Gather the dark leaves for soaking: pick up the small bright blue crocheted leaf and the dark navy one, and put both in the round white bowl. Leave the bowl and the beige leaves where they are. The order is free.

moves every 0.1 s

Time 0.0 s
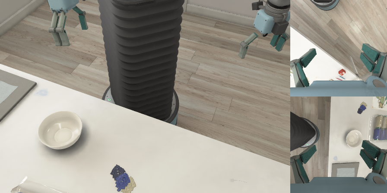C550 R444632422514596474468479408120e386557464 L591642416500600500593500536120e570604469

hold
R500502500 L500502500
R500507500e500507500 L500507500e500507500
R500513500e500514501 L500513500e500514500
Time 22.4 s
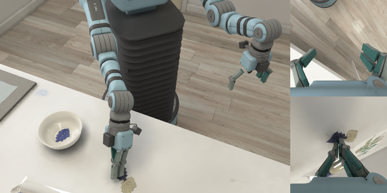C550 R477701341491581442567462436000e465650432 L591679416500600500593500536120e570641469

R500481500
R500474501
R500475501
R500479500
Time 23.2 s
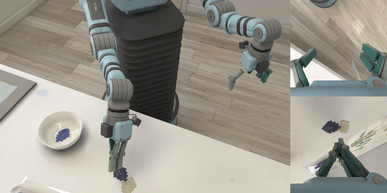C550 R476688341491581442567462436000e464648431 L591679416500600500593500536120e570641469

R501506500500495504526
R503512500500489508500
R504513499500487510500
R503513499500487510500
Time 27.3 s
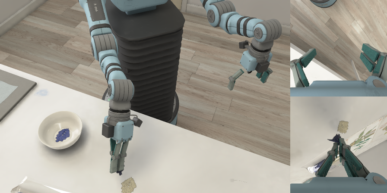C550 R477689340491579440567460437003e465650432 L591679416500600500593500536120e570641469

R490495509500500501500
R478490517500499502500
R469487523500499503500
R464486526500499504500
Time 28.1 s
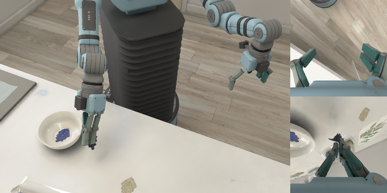C550 R453678359486577438573465441003e445669441 L591679416500600500593500536120e570641469

R460494529502500505500
R460497529502499505500
R460502529502499506500
R463508527501499506500
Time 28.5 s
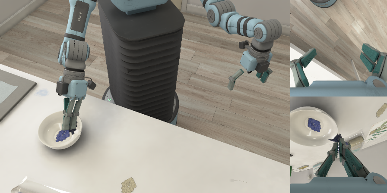C550 R436677372482577438576471442003e426671447 L591679416500600500593500536120e570641469

R470516522501499504500
R479523515
R488528509502500501500
R494531505501500502500
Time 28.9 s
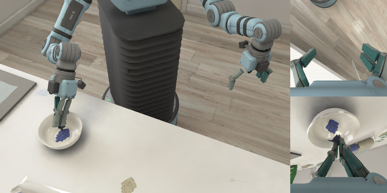C550 R427686378479576439578475442003e411672458 L591679416500600500593500536120e570641469

R497527503
R499521502
R500511502
hold
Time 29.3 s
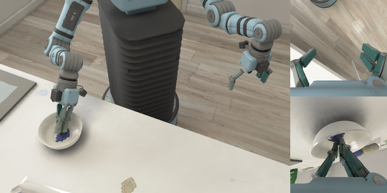C550 R426695379478576439578476442003e411675462 L591679416500600500593500536120e570641469

hold
hold
R500500500500500500527
hold
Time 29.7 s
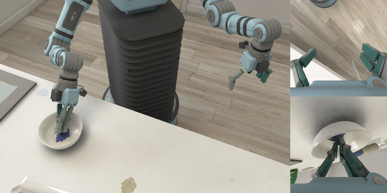C550 R426695379478576439578476442009e411675462 L591679416500600500593500536120e570641469

hold
hold
hold
hold
R500494501
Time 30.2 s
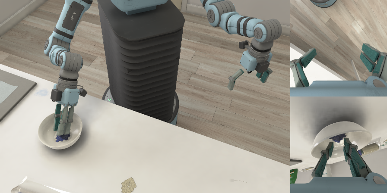C550 R426695380478576439578476442030e411675462 L591679416500600500593500536120e570641469

R501485503
R502475505
R502465505
R500460501501500500526
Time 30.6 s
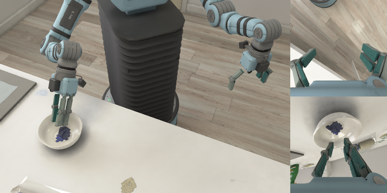C550 R427683381479576439578476442030e409672459 L591679416500600500593500536120e570641469

R498458494
R496463490500500500539
R496472489
R497482492
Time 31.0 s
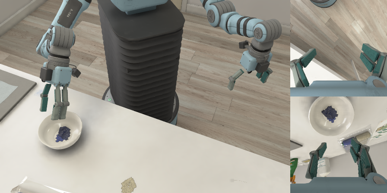C550 R425669377479576439578476442070e410664450 L591679416500600500593500536120e570641469

R499492497
hold
hold
hold
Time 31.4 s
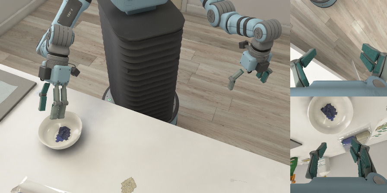C550 R425668377479576439578476442070e411663448 L591679416500600500593500536120e570641469

hold
hold
hold
hold
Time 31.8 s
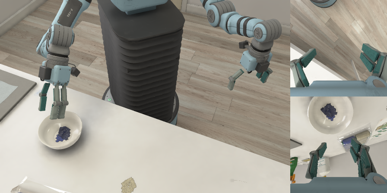C550 R425668377479576439578476442070e411663448 L591679416500600500593500536120e570641469

hold
hold
hold
hold
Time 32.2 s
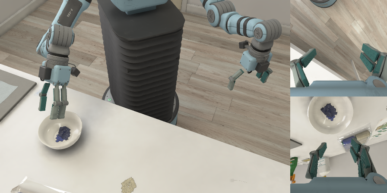C550 R425668377479576439578476442070e411663448 L591679416500600500593500536120e570641469

done
